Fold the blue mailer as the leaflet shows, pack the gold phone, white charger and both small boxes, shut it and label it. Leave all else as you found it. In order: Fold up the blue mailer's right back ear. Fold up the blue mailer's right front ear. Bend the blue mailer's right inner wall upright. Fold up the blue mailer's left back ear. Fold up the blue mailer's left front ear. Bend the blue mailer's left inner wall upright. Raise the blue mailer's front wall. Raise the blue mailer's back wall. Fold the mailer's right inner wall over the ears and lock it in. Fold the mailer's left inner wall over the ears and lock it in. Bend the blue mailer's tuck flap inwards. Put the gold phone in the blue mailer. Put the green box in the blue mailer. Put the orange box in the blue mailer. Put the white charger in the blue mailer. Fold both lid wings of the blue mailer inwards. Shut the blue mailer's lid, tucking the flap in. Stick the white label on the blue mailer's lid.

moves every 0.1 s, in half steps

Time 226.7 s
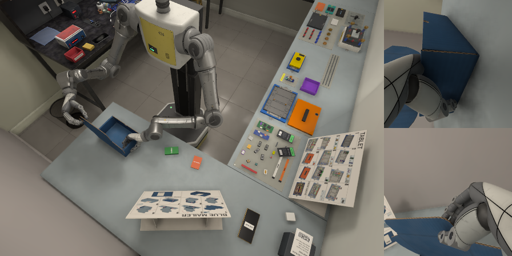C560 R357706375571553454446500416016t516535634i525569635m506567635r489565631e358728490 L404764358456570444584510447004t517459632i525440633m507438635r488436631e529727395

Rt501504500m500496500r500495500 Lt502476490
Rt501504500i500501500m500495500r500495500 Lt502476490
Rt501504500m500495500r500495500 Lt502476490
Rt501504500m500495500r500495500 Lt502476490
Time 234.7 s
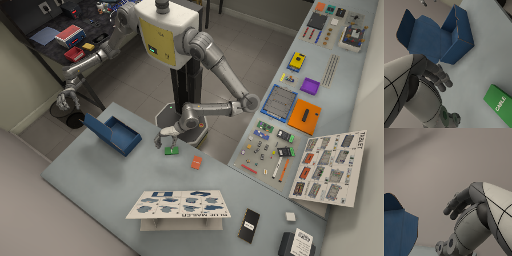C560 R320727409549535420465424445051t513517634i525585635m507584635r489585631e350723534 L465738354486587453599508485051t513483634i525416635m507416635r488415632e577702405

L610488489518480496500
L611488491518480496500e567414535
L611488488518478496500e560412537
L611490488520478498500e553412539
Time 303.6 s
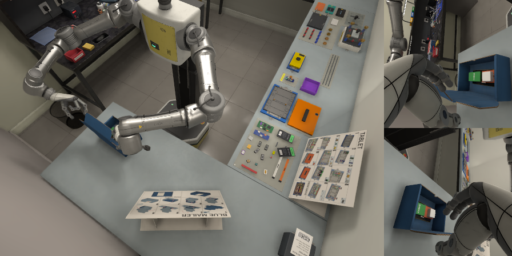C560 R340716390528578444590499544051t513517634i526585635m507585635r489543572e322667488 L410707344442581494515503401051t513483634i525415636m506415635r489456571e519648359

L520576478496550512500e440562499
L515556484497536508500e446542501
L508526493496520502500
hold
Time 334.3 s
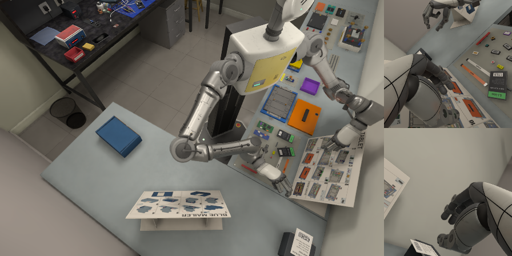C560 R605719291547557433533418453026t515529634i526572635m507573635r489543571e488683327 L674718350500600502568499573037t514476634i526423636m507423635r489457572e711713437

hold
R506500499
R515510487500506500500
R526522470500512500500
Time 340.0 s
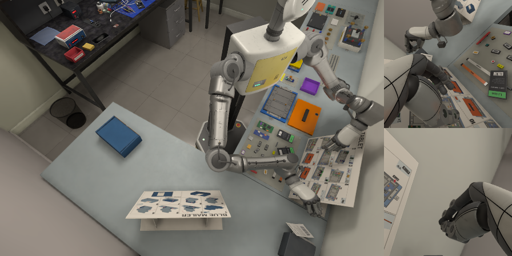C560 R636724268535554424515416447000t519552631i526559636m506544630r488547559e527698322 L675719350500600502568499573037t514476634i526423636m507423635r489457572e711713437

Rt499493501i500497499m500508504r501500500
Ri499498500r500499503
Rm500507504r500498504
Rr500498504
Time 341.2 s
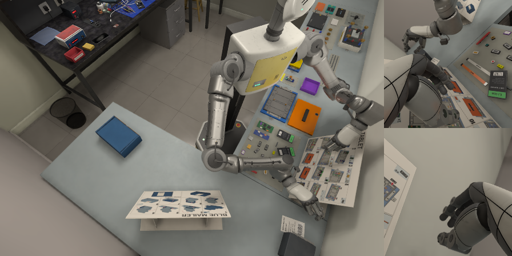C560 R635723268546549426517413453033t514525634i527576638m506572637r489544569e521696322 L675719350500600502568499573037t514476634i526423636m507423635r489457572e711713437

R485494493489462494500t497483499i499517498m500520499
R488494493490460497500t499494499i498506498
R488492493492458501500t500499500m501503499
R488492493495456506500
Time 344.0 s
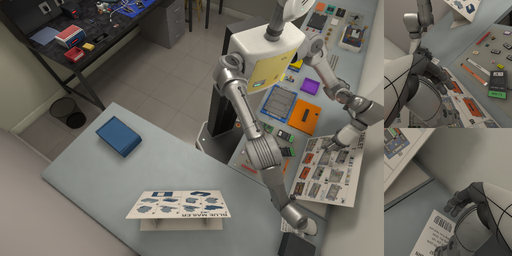C560 R631756259501600500595499468067t512509633i526592636m507592635r489543572e559646310 L675719350500600502568499573037t514476634i526423636m507423635r489457572e711713438

hold
hold
hold
hold
hold
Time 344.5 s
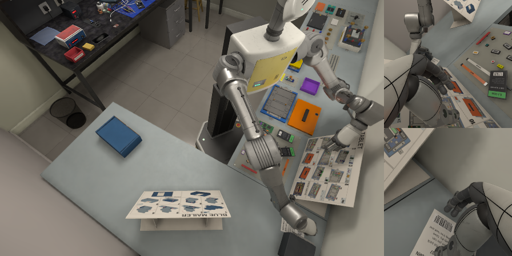C560 R630756259501600499595499468067t512509633i526592636m507592635r489543572e558646310 L674719350500600502568499573037t514476634i526423636m507423635r489457572e711713438

R498498506
hold
hold
hold
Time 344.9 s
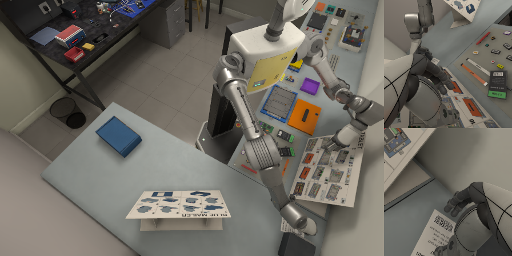C560 R631756259501600499595499468067t512509633i526592636m507592635r489543572e558646310 L674719350500600502568499573037t514476634i526423636m507423635r489457572e711713438

R494514501502500497500
R495526496507498495500e517540508
R497532498
R496526499
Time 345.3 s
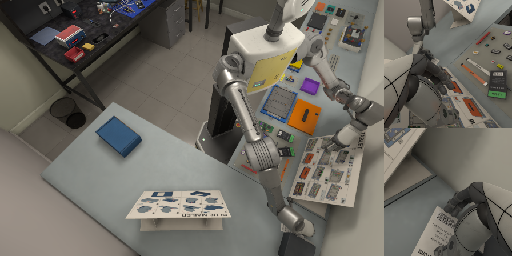C560 R630761258503600503595498469067t512509633i526592636m507592635r489543572e560652310 L674719350500600502568499573037t514476634i526423636m507423635r489457572e711713437

R498520503501500498500
R496518505e499534504
R496514505
R496508502
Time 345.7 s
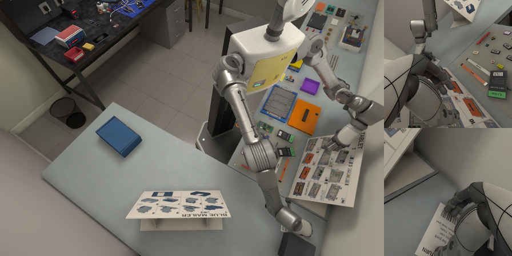C560 R630765258503600503595498469067t512509633i526592636m507592635r489543572e559657311 L674718350500600502568499573037t514476634i526423636m507423635r489457572e711713437

hold
R498500503
Rt500501501
hold
Rt500502501
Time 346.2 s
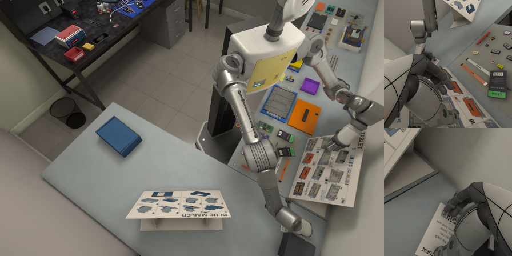C560 R630765258503600503595498469067t512509634i526592636m507592635r489543572e559657311 L674719350500600502568499573037t514476634i526423636m507423635r489457572e711713437

R499502502500500500500
R499502502500500503500e509514505
Re506512505
Rt500501500m500499500
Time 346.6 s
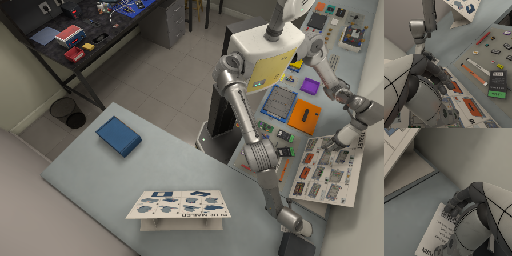C560 R630765258502600503595500469066t512510634i526592636m507592635r489543572e560657311 L675718350500600502568499573037t514476634i526423636m507423635r489457572e711713437

Rt500507500i499497500m500496500r500500498
Rt501514498i499493499m500493499r500500497
Rt501520498i499491500m500490499r500500497
R498502503t502530494i499484498m499484497r500500497
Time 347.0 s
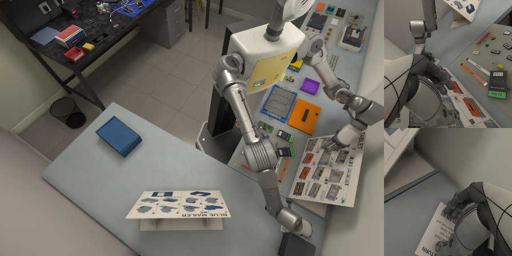C560 R630765258502600503595500469049t514521633i525586635m507585634r489543569e560657311 L674719350500600502568499573037t514476634i526423636m507423635r489457572e711713437

R498502503t502527494i499483498m499483497r500500497
Rt501519495i499484497m500487498r500500497
Rt496481504i501506501m501508503r500500504
Ri502513503
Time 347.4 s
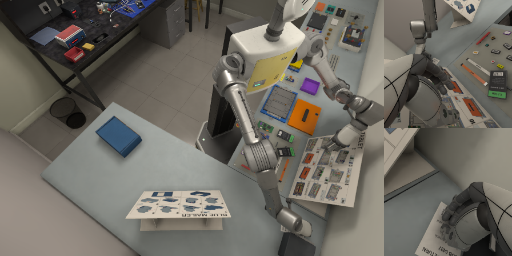C560 R630766258502600503595499469012t517542630i524570633m507571633r489543567e560658311 L675719350500600502568499573037t514476634i526423636m507423635r489457572e711713438

Ri502516503r500500505
R498502503t498489501i502510501m500506501
Rt499493501i501507500
Rm500503501
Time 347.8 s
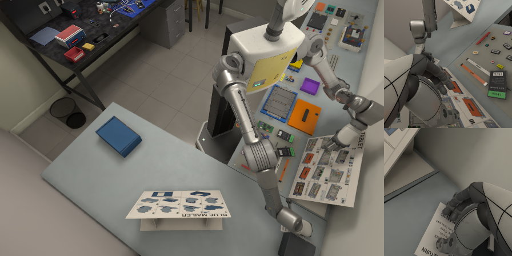C560 R630765258502600503595499469046t514522634i526586636m507581635r489543571e560658311 L674718350500600502568499573037t514476634i526423636m507423635r489457572e711713438

R498498503i500499500
Rt499495500i499495499
Ri499494500
Rt500499500i499496500
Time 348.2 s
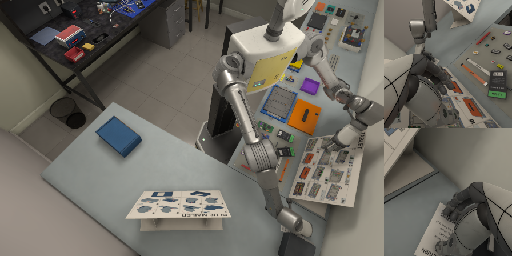C560 R630765258502600503595499469050t513517634i526583635m507582635r489543572e560657311 L674719350500600502568499573037t514476634i526423636m507423635r489457572e711713437

Rt500502500m499501501
Rt501503500
R499502502
R497506500t500502500
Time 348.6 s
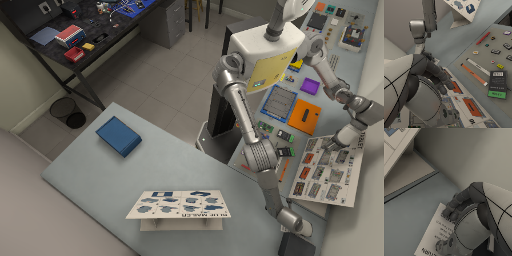C560 R631765258502600503595499469046t513519634i525581636m506582636r489543572e560658311 L674718350500600502568499573037t514476634i526423636m507423635r489457572e711713438

hold
R496506502
hold
Rt500502500
hold
Rm500501501
hold
Rt500503500
hold
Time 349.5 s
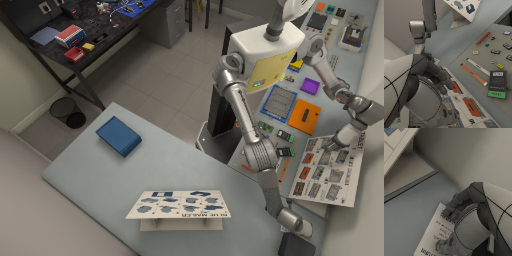C560 R631765258502600503595499469046t513519634i525581636m507581635r489543572e561658311 L674718350500600502568499573037t514476634i526423636m507423635r489457572e711713437

hold
R495506506e497514500
R493506509m500502500e488514499
R490506513e487512497
R490506513e490510500
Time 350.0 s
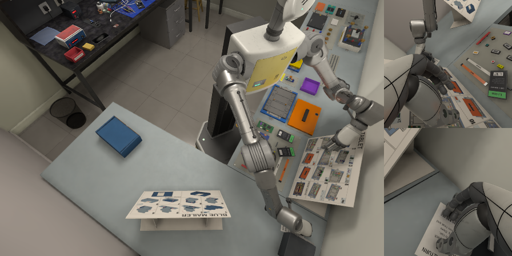C560 R630765258502600503595499469044t514522634i525581636m506583635r489543572e558658311 L675719350500600502568499573037t514476634i526423636m507423635r489457572e711713437

R490506515m501499500e493508499
R490506515t500499500e496508499
R492506514t500498500m501498501e494508501
R493506512t499497500
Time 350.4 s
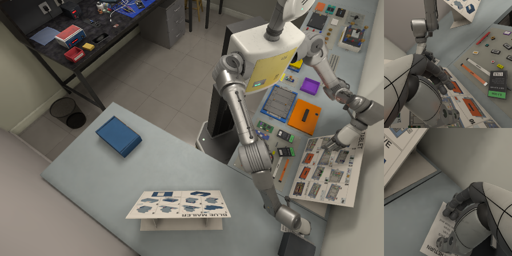C560 R629765260502600503595499469042t514524634i525581636m507583635r489543572e555658310 L675718350500600502568499573037t514476634i526423636m507423635r489457572e711713438

R494506511t499496500m500498501
R494506508502500501500m500498500
Rt499497500m500498500
Rm500497500
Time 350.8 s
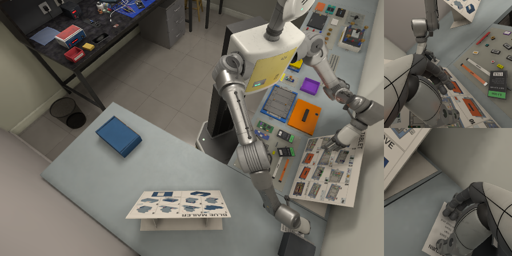C560 R629765261502600503595499468045t514520634i525581636m507583635r489543572e554658310 L675719350500600502568499573037t514476634i526423636m507423635r489457572e711713438

R495504506
R495496506
R494486508500504500500m500497500
R490482510498512496500t500501500
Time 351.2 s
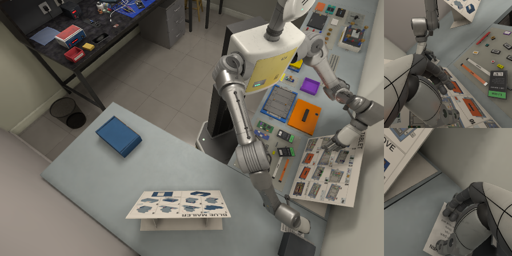C560 R629764261502600503594499467045t513519634i525581636m507580635r489543572e553657309 L675719350500600502568499573037t514476634i526423636m507423635r489457572e711713438

R486484515495522493500m500501500
R481490521492530491500
R478492521490536490500m500502500
R475492519489538489500
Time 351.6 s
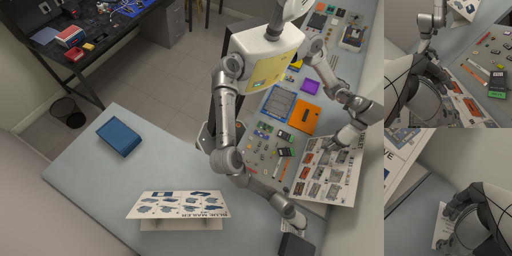C560 R625762265508600496584491447045t514520634i525581636m507581635r489543572e532667310 L674718350500600502568499573037t514476634i526423636m507423635r489457572e711713438

R478492518489538489500
R481494518490538487500e447578532
R482496519490534487500
R489498514493522492500
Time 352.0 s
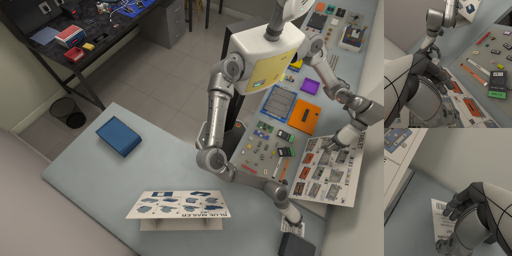C560 R622760267513598486568481429045t514520634i525581636m507582635r489543572e519683316 L674718350500600502568499573037t514476634i526423636m507423635r489457572e711713438

hold
hold
hold
hold
hold
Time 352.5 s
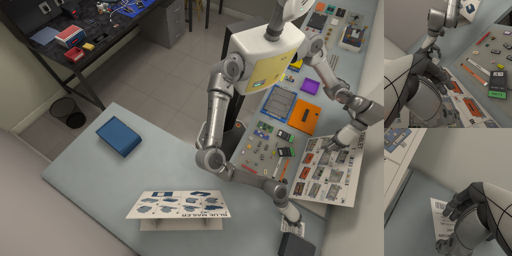C560 R622761268514598486567480428045t514520634i525581636m507582635r489543572e518685317 L674718350500600502568499573037t514476634i526423636m507423635r489457572e711713437

R500498503
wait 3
Rt500499500i500502500m500499500
Rt499493502i499509502m499489494
Rt497482502i495518502m498475478
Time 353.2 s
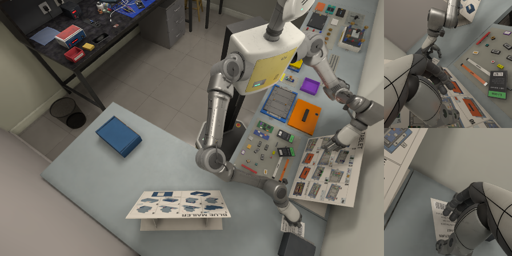C560 R622761268514598486567480428046t513519634i525583636m507581635r489543572e518685317 L674719350500600502568499573037t514476634i526423636m507423635r489457572e711713437

Rt496475499i495524499m499469459
Rt497478497i494520496m501479454
Ri495512497m501491473
Rm501499488
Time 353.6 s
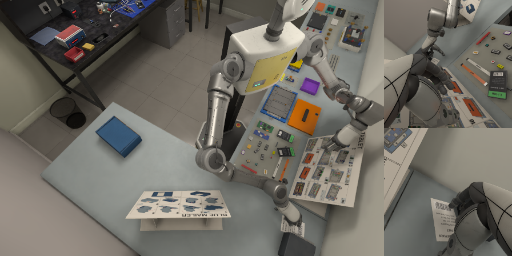C560 R622761268514598486567480428071t509491633i518611635m506547584r489543572e518685317 L674719350500600502568499573037t514476634i526423636m507423635r489457572e711713437

Rm500500496
hold
hold
Rt500502501i500496501
Rt501507501i500493501
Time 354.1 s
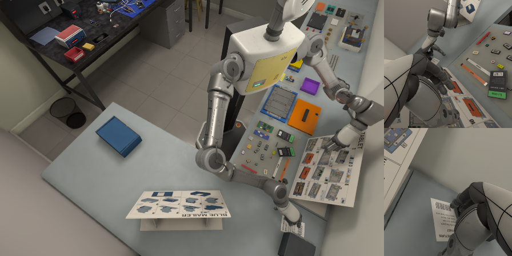C560 R622761268514598486567480428071t509491633i516609635m506547580r489543572e518685317 L674719350500600502568499573037t514476634i526423636m507423635r489457572e711713437

R499500502t502510501i500491501
R500502500498500499500t502511500i500490500
Rt502510500i500490500
R500500503t502510497i500490496
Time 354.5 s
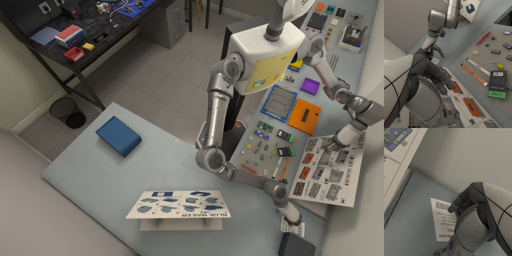C560 R622761267514598485567480428050t511505634i516596635m506547580r489543572e518686317 L674719350500600502568499573037t514476634i526423636m507423635r489457572e711713437

R500500503t502510494i500490493
Rt503510491i500490491
R499500502t502510491i500491492
R499500502t501504495i500496495
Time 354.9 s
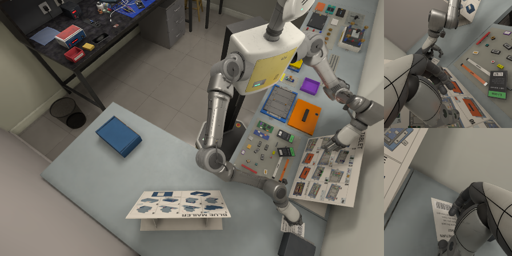C560 R622762268514598485567480428030t514518624i517582625m506547580r489543572e518686317 L674719350500600502568499573037t514476634i526423636m507423635r489457572e711713437

R499502502t501502497i500497498
R500502500498500499500t500500499
R500502500
R499504502t500502500
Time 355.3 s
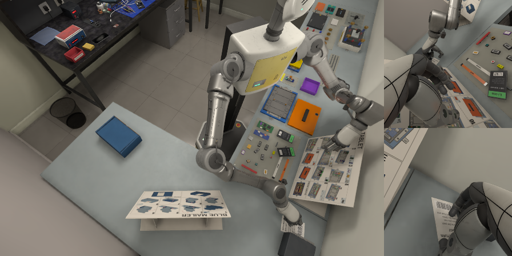C560 R622762267514598485567479428029t514519622i517581624m506547580r489543572e518687318 L674719350500600502568499573037t514476634i526423636m507423635r489457572e711713437

R499504502t500501501i501497499r500500499
R499504502t500504501i501494499m500500497r500500498
R499504502t500501500i500501500m501500500r501500500
R499506502t500501499m500500501r500500501
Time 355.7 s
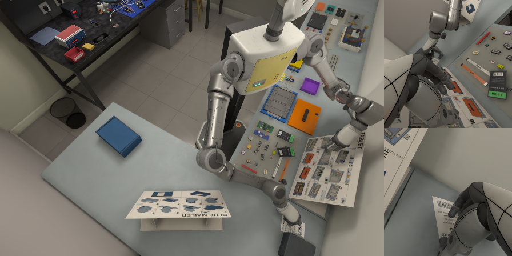C560 R622764267514598485567479428025t515521623i517578623m507547579r490543571e519688318 L674719350500600502568499573037t514476634i526423636m507423635r489457572e711713437

R499508502
R499506502
R499506502
R500506500
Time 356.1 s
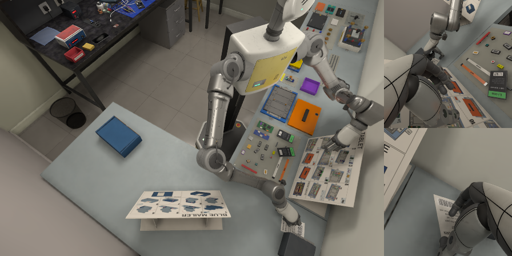C560 R622766267514598485567479428026t515521622i517581623m506547581r489543571e519690319 L674719350500600502568499573037t514476634i526423636m507423635r489457572e711713437

R500506500
hold
hold
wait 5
R499500502
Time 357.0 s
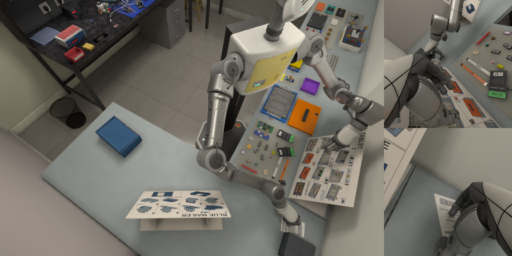C560 R622766267514598485567479428026t515521622i517581623m506547581r489543571e519691319 L674719350500600502568499573037t514476634i526423636m507423635r489457572e711713437

R497502500
R499504502
R499502502
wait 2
R498500499
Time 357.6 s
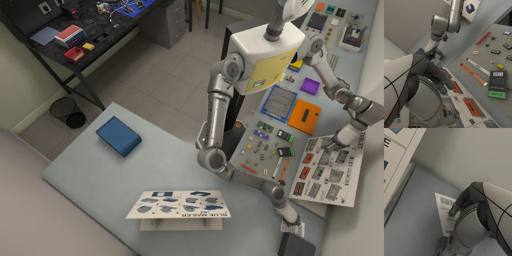C560 R622767267514598485567479428026t515521622i517581623m506547581r489543571e520691319 L674719350500600502568499573037t514476634i526423636m507423635r489457572e711713437

R498502496
R498502493t500499501
R498502493
R501502493
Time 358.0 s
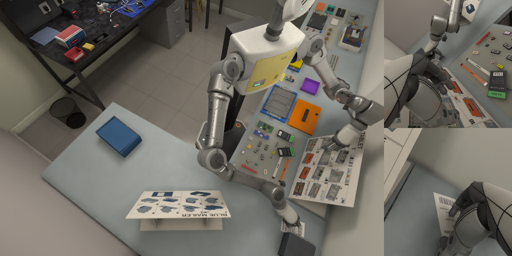C560 R622767266514598485567479428026t515522622i517581623m506547581r489543571e520691319 L674718350500600502568499573037t514476634i526423636m507423635r489457572e710713437

R504502495
R504502495
R504502495
R504502495
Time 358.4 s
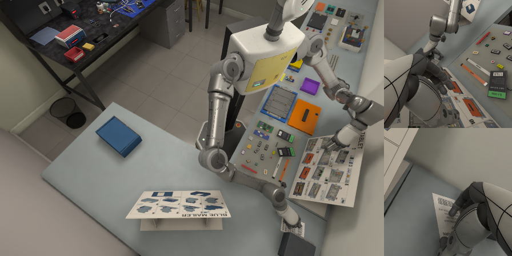C560 R623767265514598485567479428027t515521622i517581623m506547581r489543571e521691319 L674718350500600502568499573037t514476634i526423636m507423635r489457572e710713437

R504502495
R505502494t500501501
R505504494
Rt501504501
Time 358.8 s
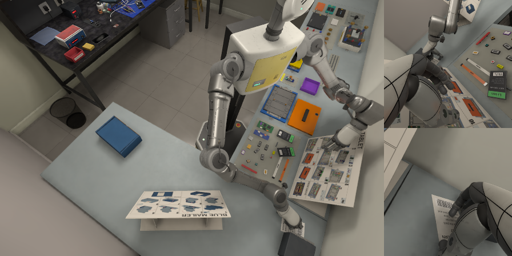C560 R624767264514598485567479428031t514516622i517581623m506547581r489543571e523690319 L674718350500600502568499573037t514476634i526423636m507423635r489457572e710713437

Rt501506501
Rt501508501
Rt502509501
Rt502510501
R502506497
R504504495t502511500
Rt502512500
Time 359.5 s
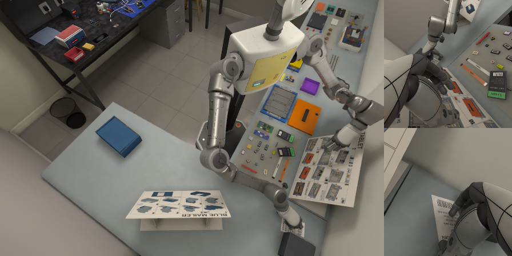C560 R624767264514598485567480428031t514516623i517581623m506547581r489543571e523690318 L674718350500600502568499573037t514476634i526423636m507423635r489457572e710713437

R505504494t502513499
Rt503514499
Rt503515499
Rt503516498
Rt503517498
Rt503518498
Rt504519498
Rt504520497
R505502494t504521497
R505500494
R505498494t504522496
Rt504523496
R505498494
